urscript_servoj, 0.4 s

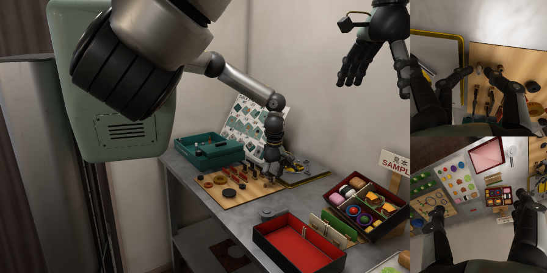R joints 140 13 -126 88 -71 49 67, 550 -103 1334, 0 0 -100, 0 100 0, 126, tips 0 -75 145, 23 74 147, 0 74 147, -23 74 147. L joints 78 45 -108 83 -60 -9 146, 553 317 891, 7 2 -100, -95 -31 -8, 18, tips 0 19 145, 23 -102 129, 0 -17 147, -23 -103 129. Torso joints 888. Base. Camera 99 -581 1432, 18 92 -34, 98 -20 -3
servoj([2.4466, 0.2296, -2.2046, 1.5354, -1.2429, 0.8547, 1.1688]) # right
rq_move(0) # right
set_thumb([0.000, -0.075, 0.145]) # right
set_index([0.023, 0.074, 0.147]) # right
set_middle([0.000, 0.074, 0.147]) # right
set_ring([-0.023, 0.074, 0.147]) # right
servoj([1.3573, 0.7810, -1.8931, 1.4542, -1.0392, -0.1626, 2.5562]) # left
rq_move(218) # left
set_thumb([0.000, 0.019, 0.145]) # left
set_index([0.023, -0.102, 0.129]) # left
set_middle([0.000, -0.017, 0.147]) # left
set_ring([-0.023, -0.103, 0.129]) # left
set_torso([0.888])
set_base([0.000, 0.000, 0.0000])

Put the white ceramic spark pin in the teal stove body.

rq_move(243) # left
set_thumb([0.000, 0.012, 0.145]) # left
set_index([0.023, -0.102, 0.130]) # left
set_middle([0.000, -0.010, 0.147]) # left
set_base([0.000, 0.000, 0.0002])
